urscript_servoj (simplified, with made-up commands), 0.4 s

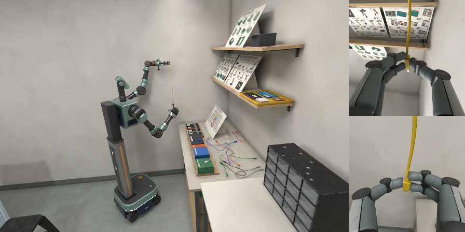R joints 26 3 100 60 -70 41, 647 -66 1086, 57 79 -21, 82 -57 8, 5, tips 0 -13 129, 12 8 130, -12 10 131. L joints 105 -16 59 34 -76 -97, 631 -73 1641, 67 -74 -3, 74 67 2, 3, tips 0 12 145, 12 -9 147, -12 -8 146. Torso joints 699. Base. Camera -717 -1699 1800, 60 72 -35, 74 -66 -8
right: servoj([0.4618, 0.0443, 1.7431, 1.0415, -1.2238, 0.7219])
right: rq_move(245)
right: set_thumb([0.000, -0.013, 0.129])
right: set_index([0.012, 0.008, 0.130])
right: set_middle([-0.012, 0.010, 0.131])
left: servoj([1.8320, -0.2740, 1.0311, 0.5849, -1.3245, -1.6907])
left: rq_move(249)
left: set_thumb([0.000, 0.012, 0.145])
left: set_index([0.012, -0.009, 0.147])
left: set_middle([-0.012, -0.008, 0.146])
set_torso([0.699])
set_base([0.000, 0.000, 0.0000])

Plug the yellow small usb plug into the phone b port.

right: servoj([0.5158, 0.0496, 1.6876, 0.9480, -1.4043, 0.5222])
right: rq_move(255)
right: set_thumb([0.000, -0.002, 0.122])
right: set_index([0.012, 0.000, 0.125])
right: set_middle([-0.012, 0.001, 0.125])
left: servoj([1.5567, -0.2853, 1.4232, 0.6525, -1.5278, -1.7475])
left: rq_move(255)
left: set_thumb([0.000, -0.006, 0.136])
left: set_index([0.012, 0.006, 0.140])
left: set_middle([-0.012, 0.006, 0.139])
set_base([0.000, 0.000, 0.0003])
